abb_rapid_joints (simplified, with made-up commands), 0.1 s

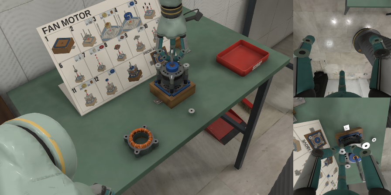R joints 98 42 -99 74 -117 107 74, 586 -315 126, -1 0 -100, -24 97 0, 15, tips 0 -15 146, 13 8 146, -13 7 146. L joints 114 43 -104 85 -112 115 -88, 539 290 231, 0 0 -100, 0 -100 0, 142, tips 0 82 147, 71 -41 147, -71 -41 147. Torso joints 349. Base. Camera 377 362 676, 29 -63 -72, -93 -35 -7
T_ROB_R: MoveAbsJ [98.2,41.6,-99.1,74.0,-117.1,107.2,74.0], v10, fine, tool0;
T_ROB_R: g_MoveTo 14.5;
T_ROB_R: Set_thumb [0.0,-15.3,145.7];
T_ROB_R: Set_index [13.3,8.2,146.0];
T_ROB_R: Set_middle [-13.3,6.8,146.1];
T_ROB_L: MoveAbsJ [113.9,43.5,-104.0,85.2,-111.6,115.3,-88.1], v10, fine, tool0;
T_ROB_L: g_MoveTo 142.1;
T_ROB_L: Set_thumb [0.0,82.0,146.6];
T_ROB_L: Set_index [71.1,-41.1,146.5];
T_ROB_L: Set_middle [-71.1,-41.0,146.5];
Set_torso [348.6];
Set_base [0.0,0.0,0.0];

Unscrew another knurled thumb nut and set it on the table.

T_ROB_R: MoveAbsJ [100.0,41.5,-102.6,74.2,-113.8,104.4,39.1], v150, fine, tool0;
T_ROB_R: g_MoveTo 0.5;
T_ROB_R: Set_thumb [0.0,-10.3,143.7];
T_ROB_R: Set_index [6.3,3.2,142.0];
T_ROB_R: Set_middle [-5.2,3.8,142.1];
T_ROB_L: MoveAbsJ [113.9,43.4,-104.0,85.1,-111.6,115.3,-88.1], v10, fine, tool0;
Set_base [0.1,0.1,0.0];
